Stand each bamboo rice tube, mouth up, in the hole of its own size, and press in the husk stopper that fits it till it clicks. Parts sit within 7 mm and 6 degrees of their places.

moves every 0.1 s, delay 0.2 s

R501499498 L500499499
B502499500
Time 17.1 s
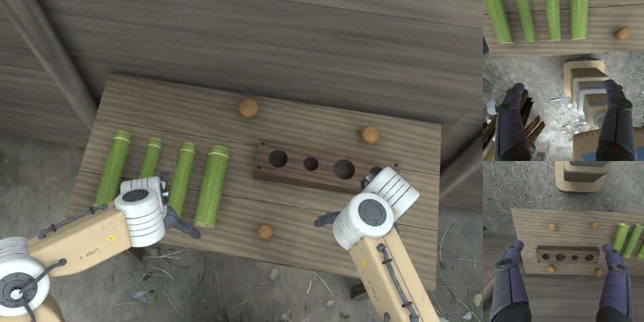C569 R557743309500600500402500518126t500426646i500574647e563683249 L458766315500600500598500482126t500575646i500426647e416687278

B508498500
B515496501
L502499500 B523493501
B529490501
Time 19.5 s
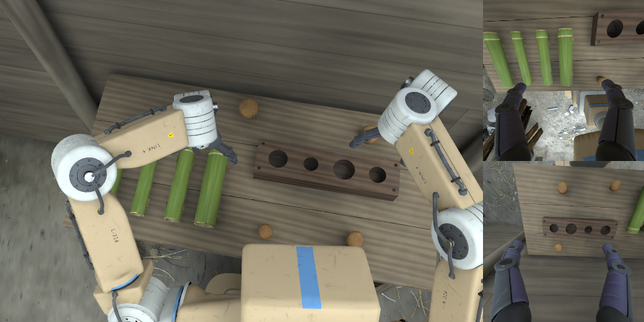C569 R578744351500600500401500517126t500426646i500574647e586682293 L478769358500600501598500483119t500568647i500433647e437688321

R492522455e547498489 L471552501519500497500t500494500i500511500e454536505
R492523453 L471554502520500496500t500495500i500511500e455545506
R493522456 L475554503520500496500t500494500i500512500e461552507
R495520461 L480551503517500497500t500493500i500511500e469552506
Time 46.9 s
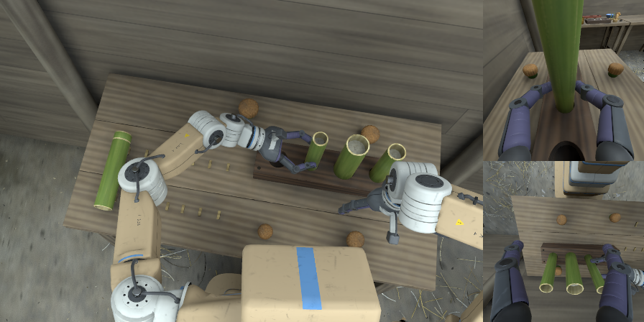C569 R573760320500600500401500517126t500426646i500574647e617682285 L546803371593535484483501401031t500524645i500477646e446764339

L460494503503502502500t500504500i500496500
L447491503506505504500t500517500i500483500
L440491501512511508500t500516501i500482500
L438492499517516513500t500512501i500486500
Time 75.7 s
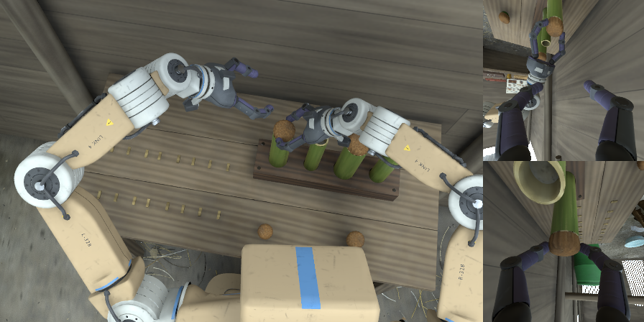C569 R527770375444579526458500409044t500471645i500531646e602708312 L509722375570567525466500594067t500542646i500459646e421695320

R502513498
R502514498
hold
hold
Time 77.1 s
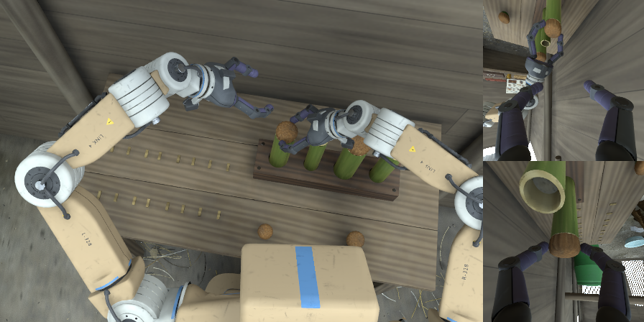C569 R530770374444579526458500409051t500468645i500535646e606707311 L509723375570567525466500594067t500542646i500459646e422695320

R501506446500494500500t500499501
R489515443499492500500
R481520445499492500500
R478528448499492500500
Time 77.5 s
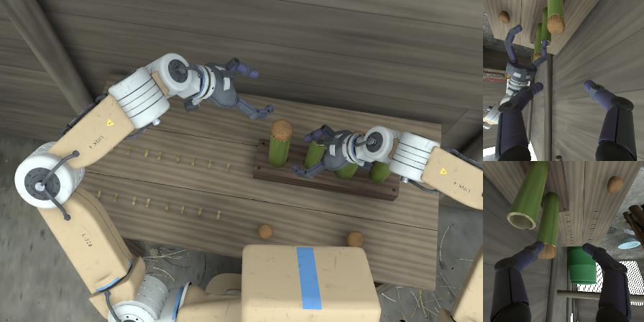C569 R536768356443578524463501407063t500460646i500539646e619703304 L510722375570567525466500594067t500542646i500459646e421695320

R479535452499492500500e490514512
R483544461499492500500e487521516
R487549470500493500500e487528518
R491551479500494500500
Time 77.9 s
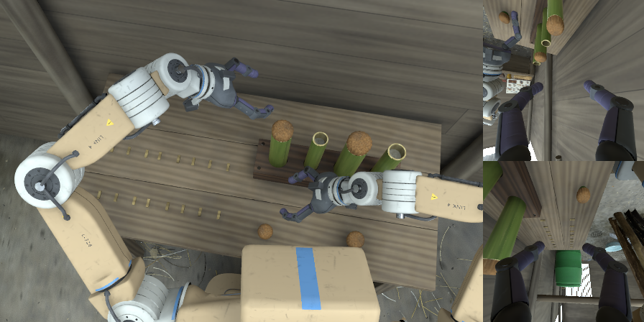C569 R527780335441579517473500404062t500461646i500539646e619707306 L509722375570567525466500594067t500542646i500459646e421695320

R495548487500495500500
R498538493
R500525497
R501511498500499500500
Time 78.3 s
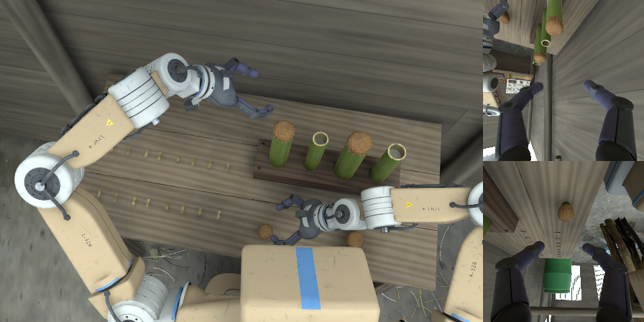C569 R523801325440579511482500402062t500461646i500539646e614720313 L509722375570567525466500594067t500542646i500459646e422695320

R501503499
hold
hold
hold
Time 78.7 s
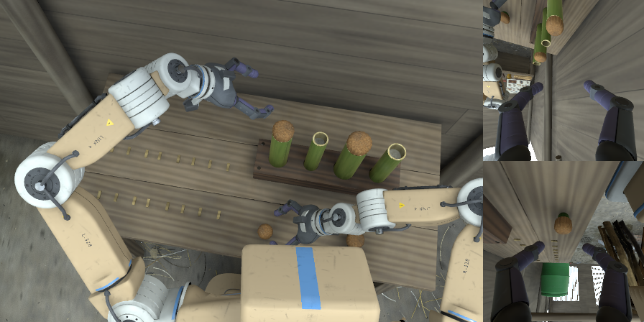C569 R522808325439579510484500401062t500461646i500539646e614726315 L509722375570567525466500594067t500542646i500459646e421695320

hold
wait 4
R497507499t500502500i500498501
R494515500t500505500i500495501
R492520500t500505500i500495500
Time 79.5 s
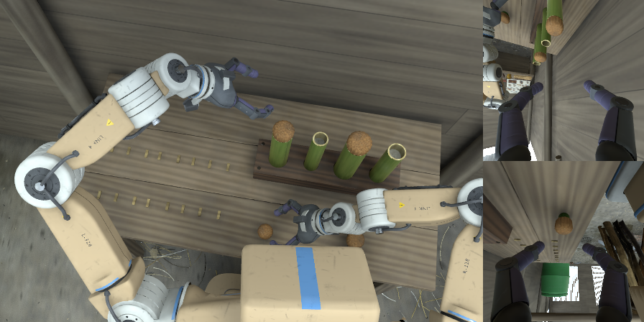C569 R522808325439579510483500401062t500461646i500539646e614726315 L509722375570567525466500594067t500542646i500459646e421695320

R492521500t500505500i500495500e489516505
R493519500t500505500i500495500
R494516500t500505500i500495500
R496511500t500505500i500495500
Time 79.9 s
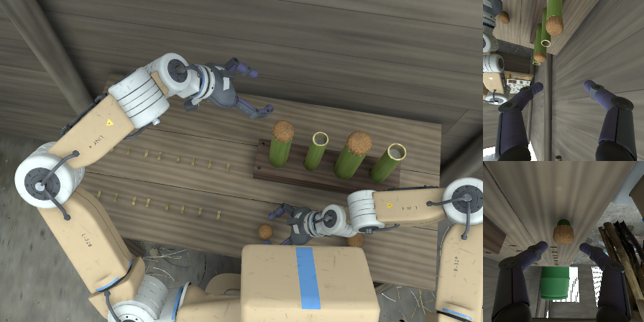C569 R519817325440579510484500401051t500467646i500534647e610732317 L509723375570567525466500594067t500542646i500459646e422695320

R498506499t500505500i500495500
R500503499t500505500i500495500
Rt500505500i500495500
Rt500501500i500499500
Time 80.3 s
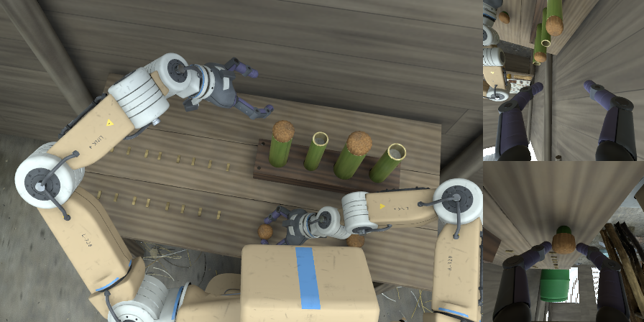C569 R517822326439579510484500401039t500473646i500528647e607737318 L509722375570567525466500594067t500542646i500459646e422695320

Rt500513496i500481494
Rt500525490i500464484
R500498499t500533484i500454474
R500496499
R500493499t500532484i500454474
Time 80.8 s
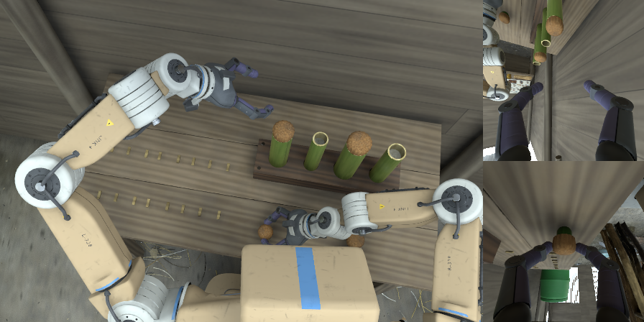C569 R517822326439579510483500401033t500476646i500525646e607737318 L509722375570567525466500594067t500542646i500459646e422695320

R501487499
R501479499
R503465502500502500500
R506453506500504500500e507464493
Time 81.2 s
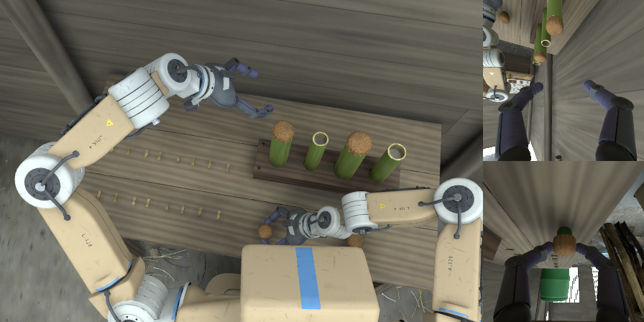C569 R517819326439579510483500401032t500477645i500525646e608735318 L509722375570567525466500594067t500542646i500459646e422695320

R510447512500507500500e511458489
R514446518500510500500e514461486
R518448524500512500500e517464483
R522449528500512500500
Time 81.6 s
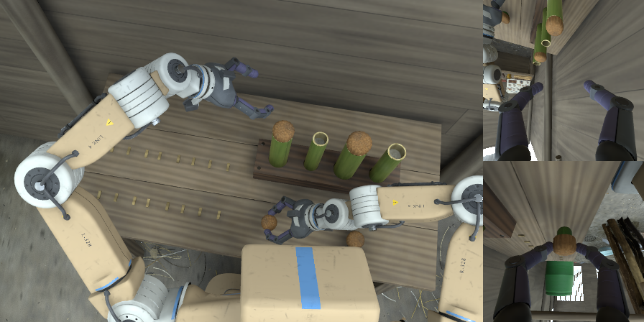C569 R519802329440579514478500403032t500477645i500525646e611721315 L509722375570567525466500594067t500542646i500459646e421695320

R523452531500512500500
R524456532500513500500
R525457534500513500500
R526458536500513500500
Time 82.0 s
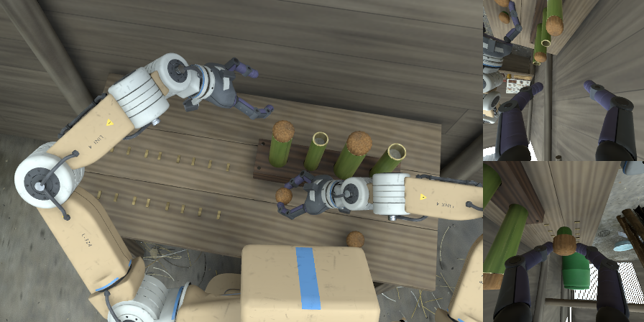C569 R528782341443579524461500408032t500477645i500525646e617708307 L509722375570567525466500594067t500542646i500459646e421695320

R527462537500512500500e502484489
R528466537500512500500
R526477534501510500500
R522490529501507500500
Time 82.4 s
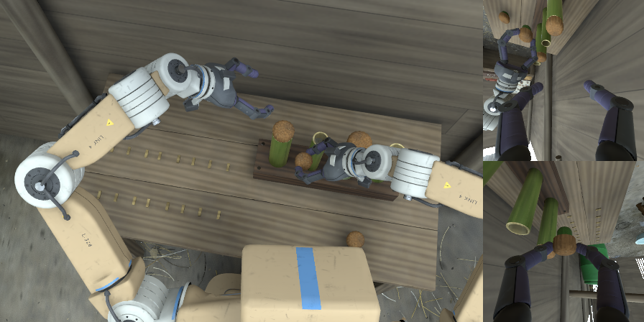C569 R539765356449579533445499417032t500477645i500525646e621700302 L510722375570567525466500594067t500542646i500459646e421695320

R516502521
R509509511
R504508504500501499500
hold
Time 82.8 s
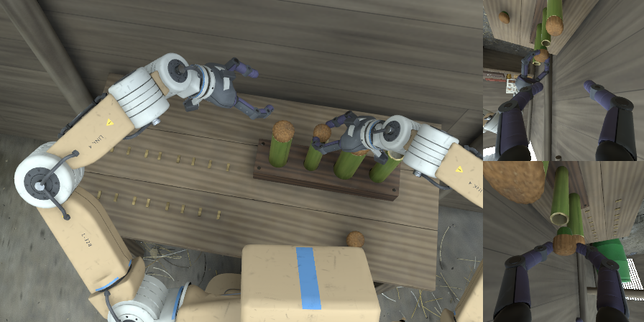C569 R548759369452579539437499423032t500477645i500525646e621700301 L510722375570567525466500594067t500542646i500459646e421695320

hold
R500499498501500500500
hold
hold
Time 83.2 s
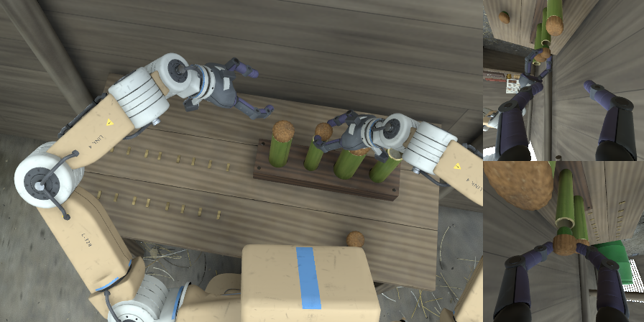C569 R549762371453579539436500423032t500477645i500525646e620701302 L509722375570567525466500594067t500542646i500459646e421695320

hold
hold
R500499498
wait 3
R500502499499500501500
R501506499499500502500
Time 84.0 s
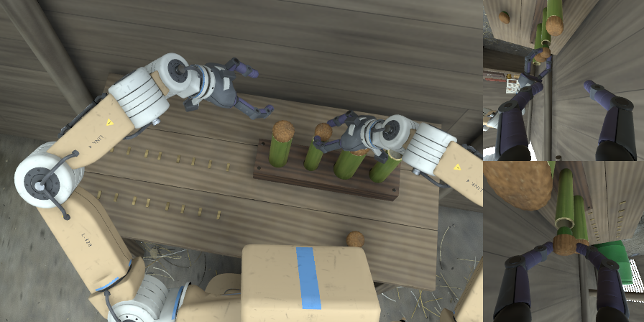C569 R549762370453579539436500423032t500477645i500525646e621701302 L510722375570567525466500594067t500542646i500459646e421695320

R501508499
R501508499
R500507499500500500500
R500508498
